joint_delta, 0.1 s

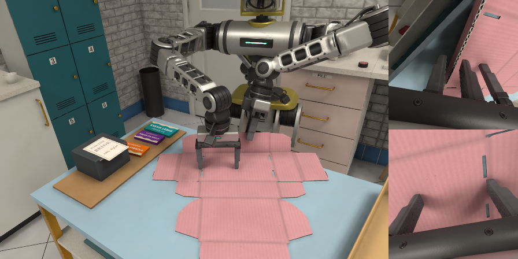R joints 94 7 -106 70 -81 76 -140, 498 0 15, 1 0 -100, 36 -93 0, 95. L joints 114 28 -119 128 -107 59 39, 374 56 55, 34 -15 -93, 87 42 25, 21. Torso joints 360. Base. Camera 1130 250 534, -77 -39 -50, -42 91 -6

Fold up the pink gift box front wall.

R486498493495495489493501 L500496501493507502494479 T499 B500500500
